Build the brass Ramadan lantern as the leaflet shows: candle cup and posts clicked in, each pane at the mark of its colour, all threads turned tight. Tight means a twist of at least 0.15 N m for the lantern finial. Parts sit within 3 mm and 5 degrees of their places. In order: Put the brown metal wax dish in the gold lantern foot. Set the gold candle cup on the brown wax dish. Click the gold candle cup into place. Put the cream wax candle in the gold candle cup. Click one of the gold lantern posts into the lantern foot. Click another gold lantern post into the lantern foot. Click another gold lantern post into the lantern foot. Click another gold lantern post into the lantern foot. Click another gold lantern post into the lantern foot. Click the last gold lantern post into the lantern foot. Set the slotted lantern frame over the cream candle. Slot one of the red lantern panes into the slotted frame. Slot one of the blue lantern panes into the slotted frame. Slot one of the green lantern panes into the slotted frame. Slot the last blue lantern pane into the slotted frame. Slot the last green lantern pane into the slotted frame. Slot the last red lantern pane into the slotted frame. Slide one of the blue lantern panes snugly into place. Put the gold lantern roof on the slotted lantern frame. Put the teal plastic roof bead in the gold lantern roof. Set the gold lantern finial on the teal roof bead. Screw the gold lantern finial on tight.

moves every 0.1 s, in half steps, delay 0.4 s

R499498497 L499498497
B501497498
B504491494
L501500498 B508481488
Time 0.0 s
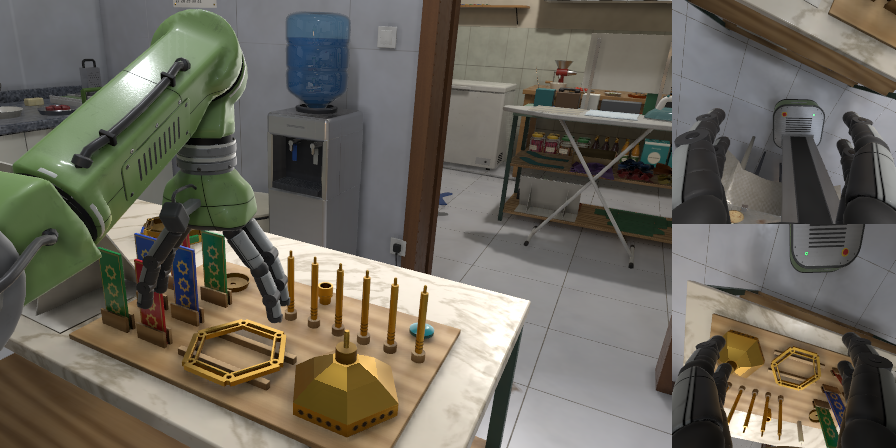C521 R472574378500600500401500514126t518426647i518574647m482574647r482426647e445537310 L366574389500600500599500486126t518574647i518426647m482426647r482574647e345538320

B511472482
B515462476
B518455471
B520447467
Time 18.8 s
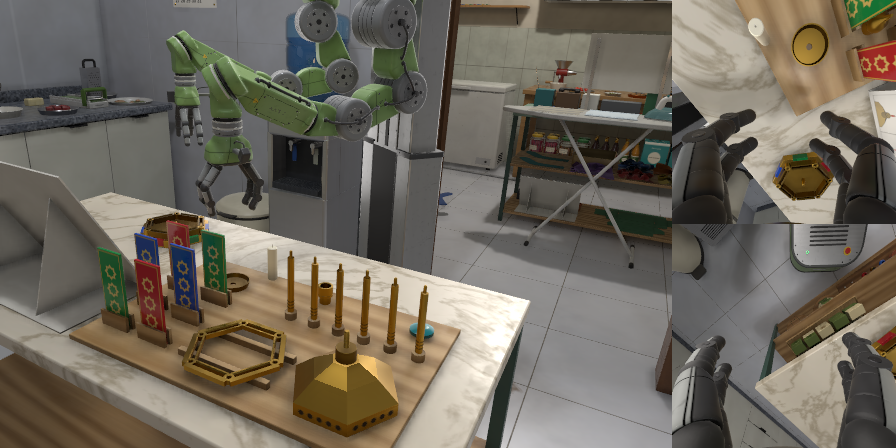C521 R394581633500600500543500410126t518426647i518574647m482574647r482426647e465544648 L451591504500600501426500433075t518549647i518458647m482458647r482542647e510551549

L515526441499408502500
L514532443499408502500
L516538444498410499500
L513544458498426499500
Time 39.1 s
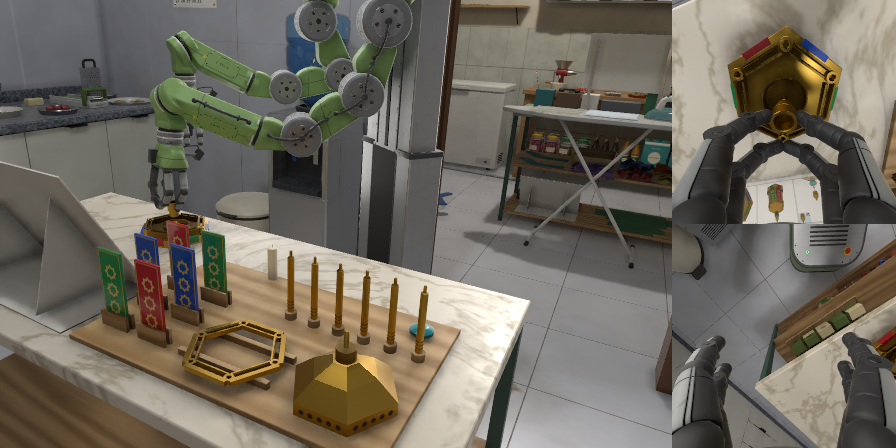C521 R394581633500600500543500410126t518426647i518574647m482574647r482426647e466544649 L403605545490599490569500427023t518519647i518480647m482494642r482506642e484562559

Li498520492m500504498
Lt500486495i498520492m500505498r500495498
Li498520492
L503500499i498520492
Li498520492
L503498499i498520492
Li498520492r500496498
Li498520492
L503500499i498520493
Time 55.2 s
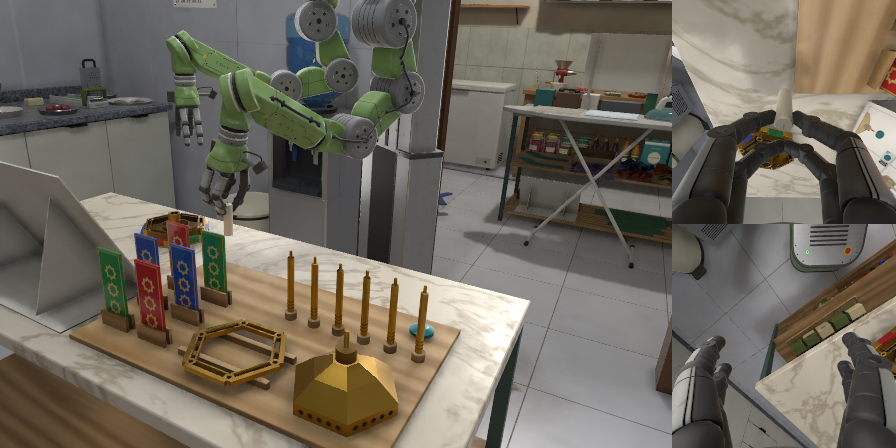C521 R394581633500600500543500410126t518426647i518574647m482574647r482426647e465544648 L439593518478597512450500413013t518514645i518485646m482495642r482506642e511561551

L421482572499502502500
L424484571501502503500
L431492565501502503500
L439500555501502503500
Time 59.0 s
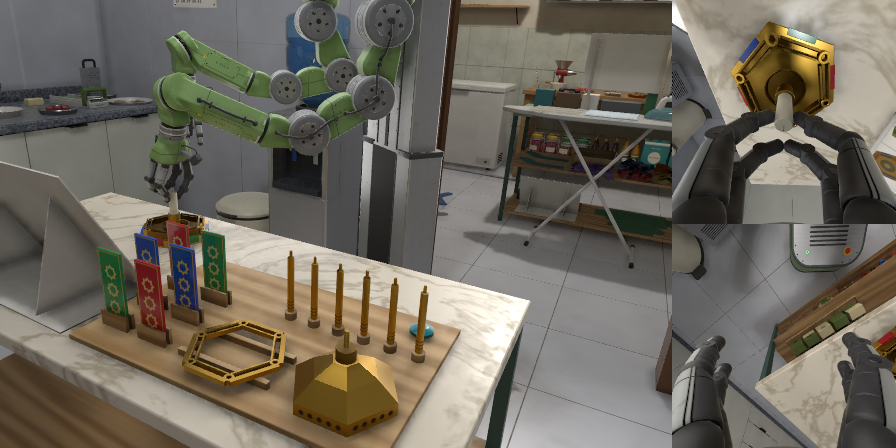C521 R394581633500600500543500410126t518426647i518574647m482574647r482426647e465544649 L403599549480597515447502415019t518517646i518482646m482493643r482508643e488560555

L541458452498492499500i500502500r500503501
L559468429499488497500m500498501r500502501
L569476416499486497500
L574482409499484497500
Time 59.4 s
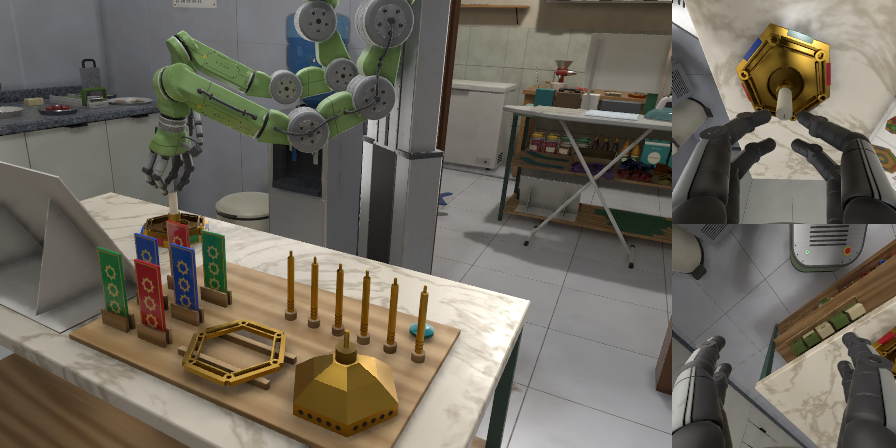C521 R394581633500600500543500410126t518426647i518574647m482574647r482426647e466544649 L404591548480597514448502414026t518521647i518479647m482482646r482518646e488558555

L574486409499486497500
L574488407499486497500t500501500
L574488409497484497500
L576488410497484497500
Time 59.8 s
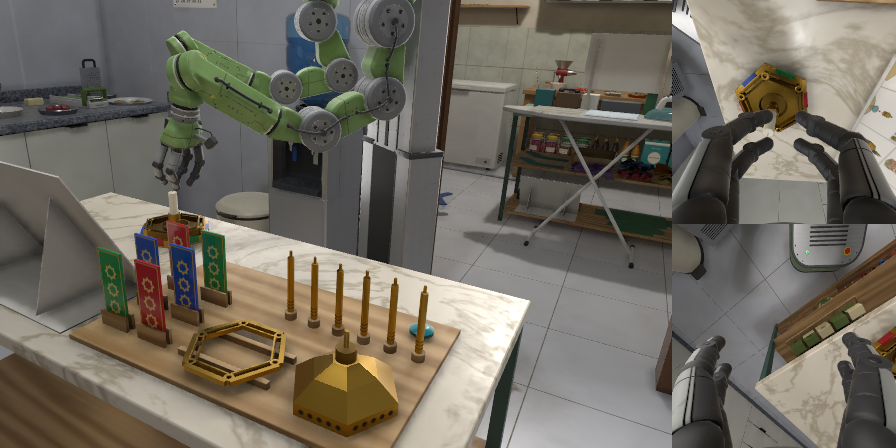C521 R394581633500600500543500410126t518426647i518574647m482574647r482426647e465544649 L417586532479597512457502410024t518520647i518480646m482480647r482520646e496557550

L576490410499484497500
L576490410500486496500
L574490409498486495500
L574488409497484497500
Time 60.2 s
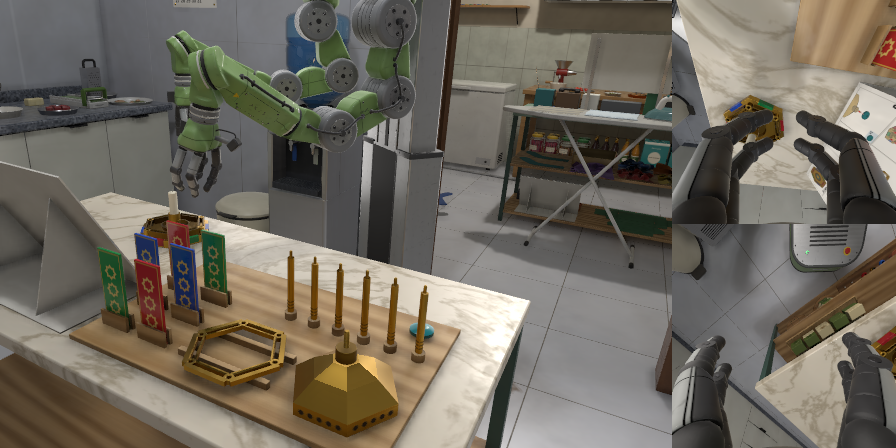C521 R394581633500600500543500410126t518426647i518574647m482574647r482426647e465544649 L432583513479597509467501406025t518521647i518480646m482480647r482520646e503556546

L574490407497484497500
L576490410497484497500
L575488412499484497500
L575488412499484497500
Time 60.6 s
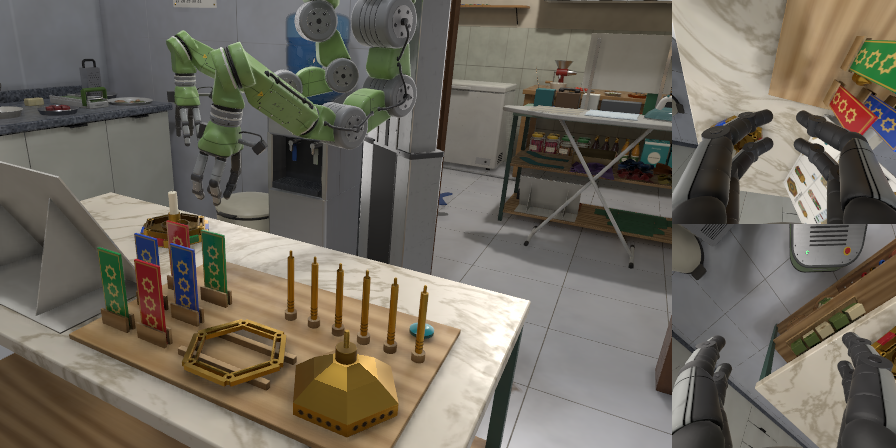C521 R394581633500600500543500410126t518426647i518574647m482574647r482426647e465544649 L447581494480598506477501403025t518521647i518480646m482480647r482520646e508553541

L573488411497486497500
L573492411497486497500
L572494413497484497500
L568500418496484498500
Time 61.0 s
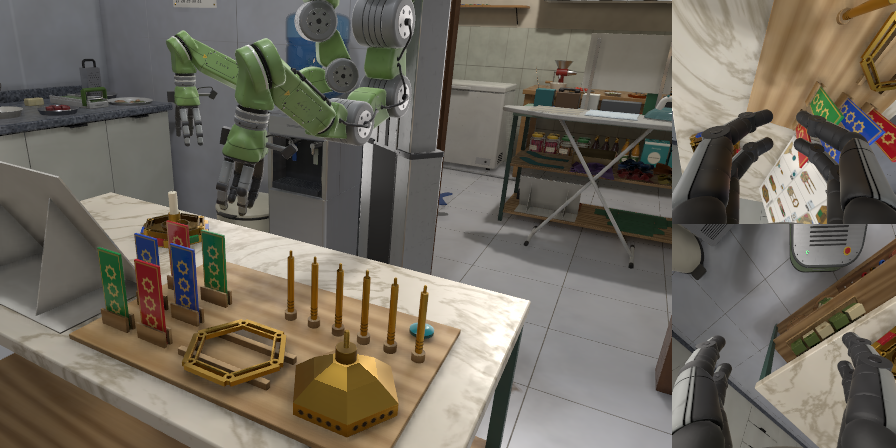C521 R394581633500600500543500410126t518426647i518574647m482574647r482426647e465544649 L463579475481598504488501401025t518521647i518480646m482480647r482520646e511549533

L562508428496488498500
L540520456498492499500
L518526482
L503522497498498499500
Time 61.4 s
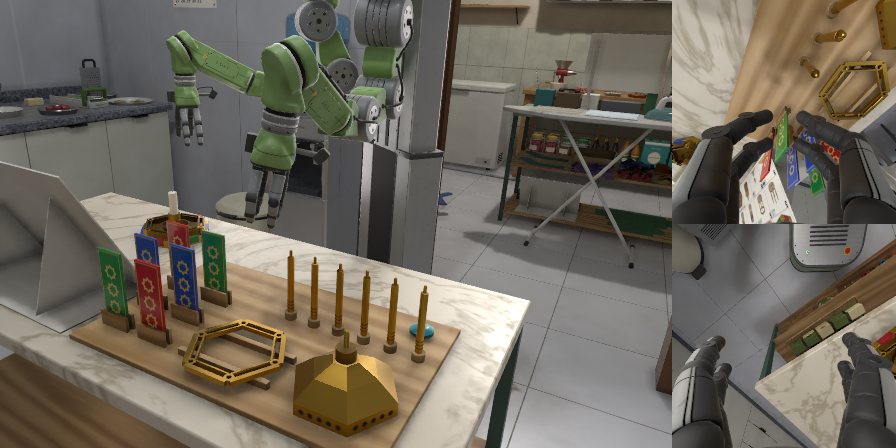C521 R394581633500600500543500410126t518426647i518574647m482574647r482426647e465544649 L477579456482598501499501400025t518521647i518480646m482480647r482520646e514546523

L502510501
hold
L501500503
hold
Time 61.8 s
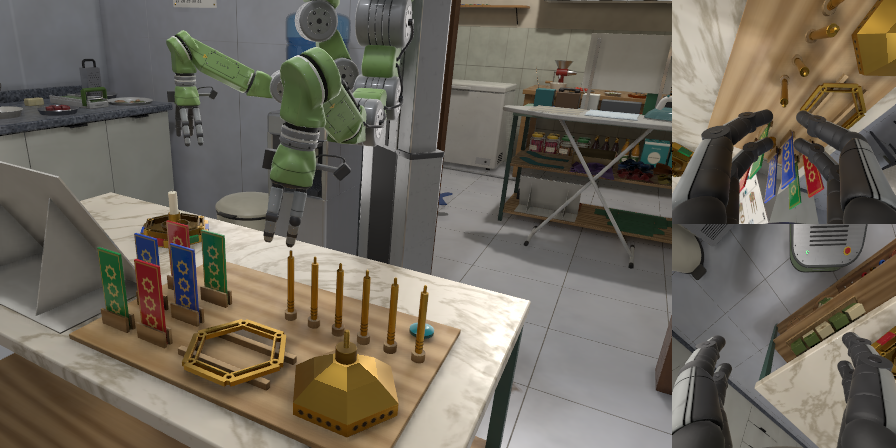C521 R395581633500600500543500410126t518426647i518574647m482574647r482426647e465544649 L483583449482598500503500400025t518521647i518480646m482480647r482520646e516547519

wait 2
R501500503
L500498504
L500496506
hold
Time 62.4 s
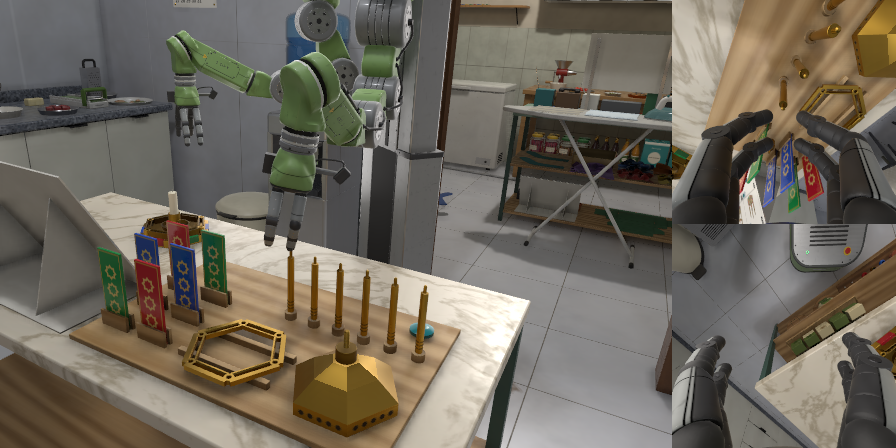C521 R394581633500600500543500410126t518426647i518574647m482574647r482426647e465544648 L483584449483598499503500400025t518521647i518480646m482480647r482520646e516548519

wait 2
L501510503
L500524504
L500548504
L501570503
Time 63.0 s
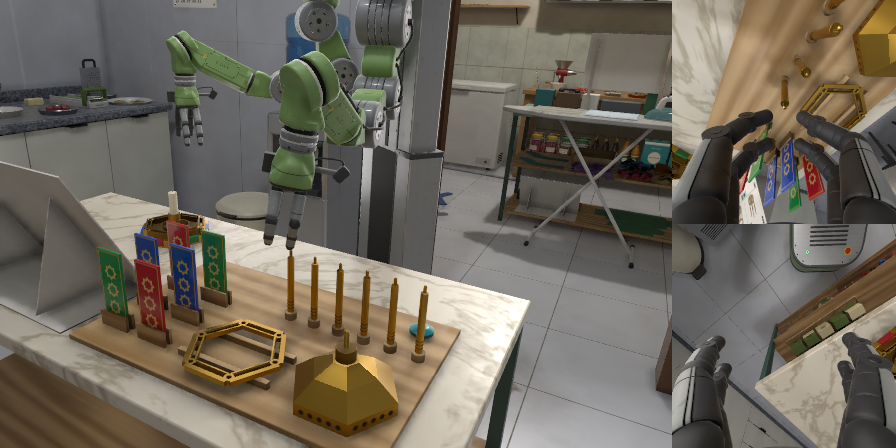C521 R394581633500600500543500410126t518426647i518574647m482574647r482426647e465544649 L483584450483598499503500400025t518521647i518480646m482480647r482520646e516548519

L502582501
L502580501
L501570503
L503558503
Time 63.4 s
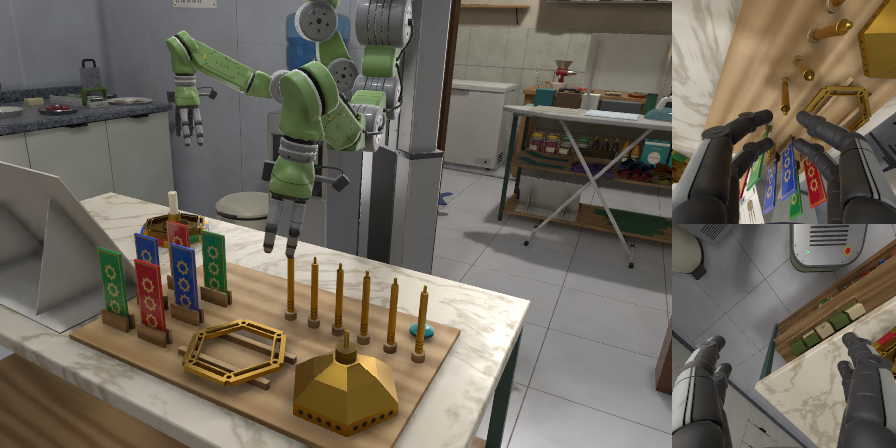C521 R394581633500600500543500410126t518426647i518574647m482574647r482426647e465544649 L483591450483598500503500400025t518521647i518480646m482480647r482520646e516553521

L503540503
L501524503
hold
L501502503
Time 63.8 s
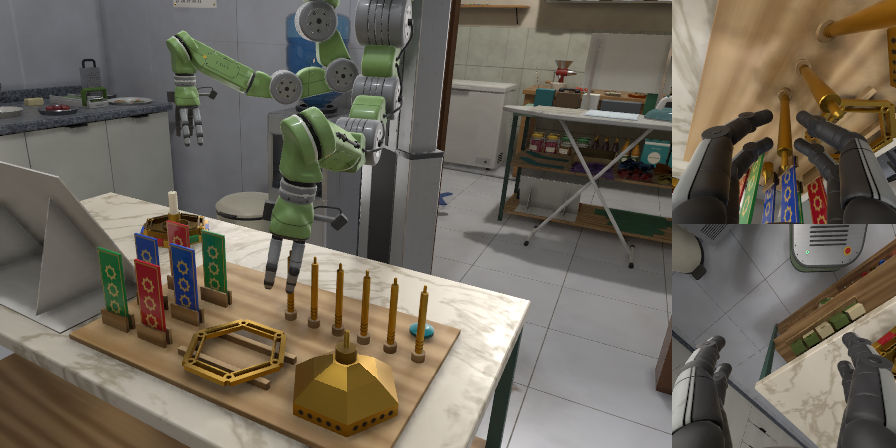C521 R394581633500600500543500410126t518426647i518574647m482574647r482426647e465544649 L483607450483598500503500400025t518521647i518480646m482480647r482520646e517559523

hold
Lt500495500i500505500m500505500r500495500
hold
Lt500495500m500505500r500495500
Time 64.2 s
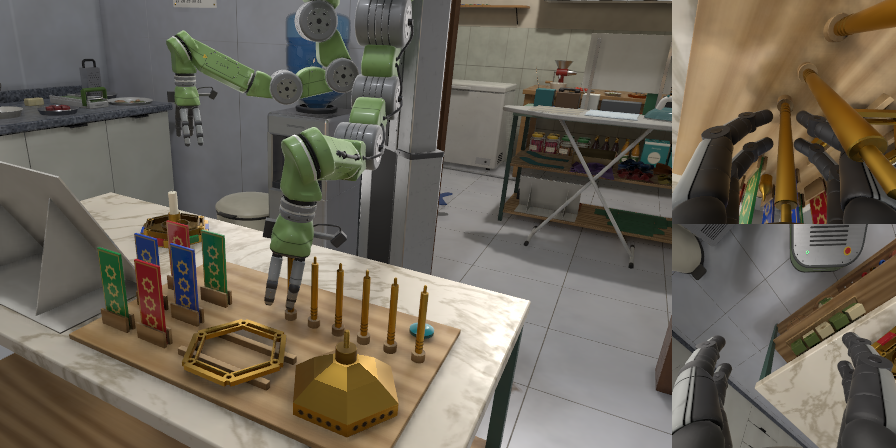C521 R394581633500600500543500410126t518426647i518574647m482574647r482426647e465544649 L483612450483598500503500400025t518521647i518480646m482480647r482520646e517561523

Lt500495500i500505500m500505500r500495500
Lt500495500i500505500m500505500r500495500
Lt500494500i500505500m500505500r500495500
Lt500499500i500500499m500505500r500495500
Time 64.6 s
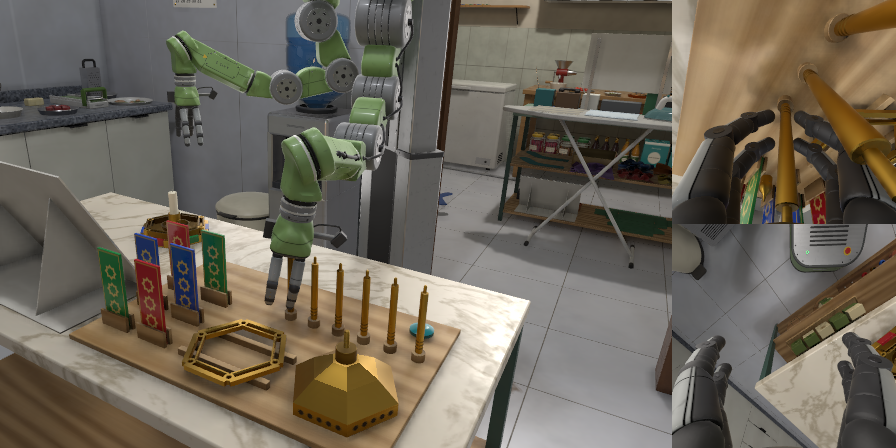C521 R394581633500600500543500410126t518426647i518574647m482574647r482426647e465544649 L483612450483598499503500400017t518516647i518484646m482484647r482516647e517561523

Li500499500m500505500r500495500
L501498503m500505500r500495500
Lt500493497i500508497m500507497r500493497
Lt500481491i500526487m500523486r500477486
